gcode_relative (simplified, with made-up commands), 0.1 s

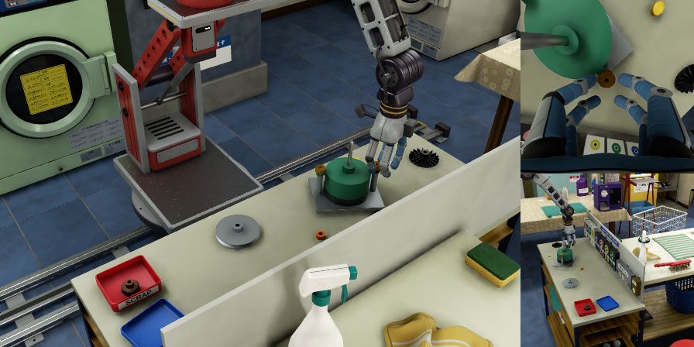R 830 96 98, 0 1 -100, -33 95 1, 30, tips 18 -23 147, 18 24 146, -18 18 145, -18 -19 145. Base. Camera 1548 -766 911, -65 45 -61, 57 82 0

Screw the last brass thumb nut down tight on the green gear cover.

G91 G1 X-2.3 Y2.7 Z-0.1 A0.0 B0.0 C11.5 S29.8
